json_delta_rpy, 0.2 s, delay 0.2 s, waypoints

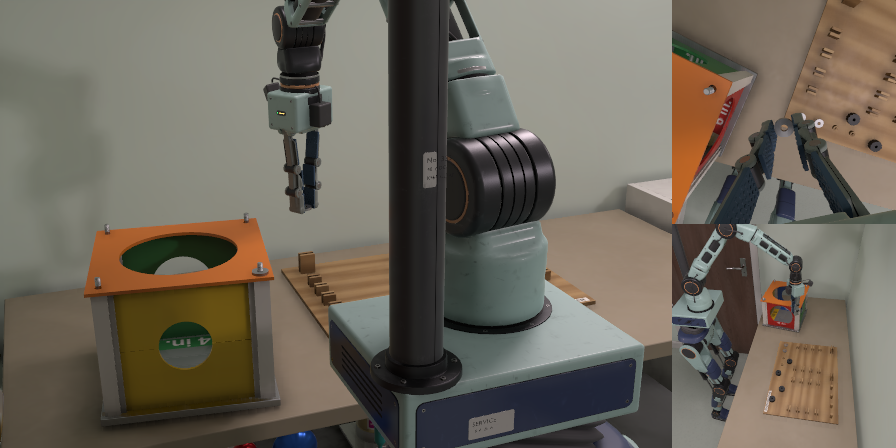R 563 45 244, 1 0 -100, 54 -84 1, 22. Base. Camera -786 460 696, 89 -31 -33, -34 -94 -2

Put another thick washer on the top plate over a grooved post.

{"arm": {"position": {"x": 22.6, "y": 104.5, "z": 22.0}, "rotation": {"roll": 0.0, "pitch": -0.2, "yaw": 20.9}, "grip": 0.00}, "base": {"forward": 0.0, "left": 0.5, "turn_left": 0.0}}
